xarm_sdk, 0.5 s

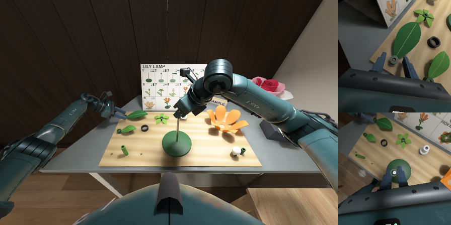R 437 -37 218, 35 36 -86, 73 -69 0, 16. L 622 280 36, 25 -66 -70, -93 -36 1, 46. Base. Head 0 42. Camera 113 0 513, 74 0 -67, 0 -100 0
right.set_servo_cartesian([437.2, -37.3, 218.2, 179.9, -30.1, 46.6])
right.set_gripper_position(125)
left.set_servo_cartesian([621.6, 279.9, 36.2, 179.5, -45.2, -68.7])
left.set_gripper_position(352)
base.move(0.0, 0.0, 0.0)
head.move(0.1, 42.0)

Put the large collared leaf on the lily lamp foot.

right.set_servo_cartesian([437.7, -37.5, 146.3, 179.7, -41.2, 46.6])
right.set_gripper_position(78)
left.set_servo_cartesian([621.5, 279.5, 27.8, 179.8, -45.2, -69.0])
left.set_gripper_position(130)
base.move(-0.2, 0.2, 0.0)
